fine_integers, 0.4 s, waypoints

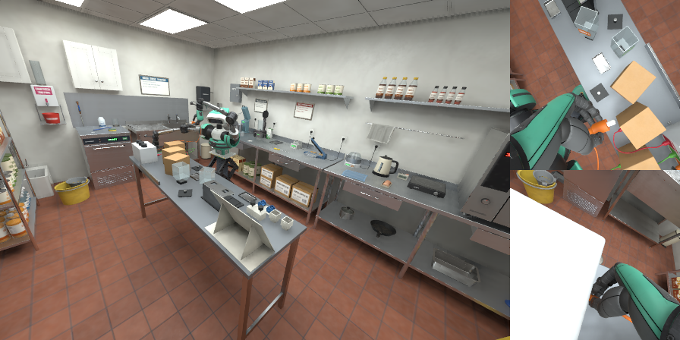R 453 -667 915, 18 28 -94, -33 -88 -33, 0, tips 12 41 124, 24 51 126, 6 50 126, -10 43 56, -22 42 51. L 358 -22 1350, 7 -71 -70, -7 -71 70, 15, tips 14 -31 124, 24 -60 125, 5 -62 125, -10 -43 56, -22 -42 51. Base. Camera 1563 1536 1679, -77 -50 -38, -57 81 9
45291,-66685,91528,-27737,5225,-1766,0,1204,4091,12380,2406,5146,12610,629,4991,12564,-1042,4285,5587,-2181,4167,5111,35830,-2184,135046,23536,-410,1182,1543,1369,-3082,12401,2447,-6032,12492,494,-6218,12519,-1036,-4322,5595,-2199,-4170,5070,0,0,0

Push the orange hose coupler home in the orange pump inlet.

45061,-66589,91462,-27711,5057,-1978,0,1996,7837,10247,1738,2949,11580,376,3046,11375,-1064,4320,5556,-2119,4095,5135,36257,-2190,134920,23542,-392,1127,39,1869,-5782,11301,2187,-4885,12080,584,-4796,11828,-1072,-4273,5550,-2127,-4085,5119,33,-10,17
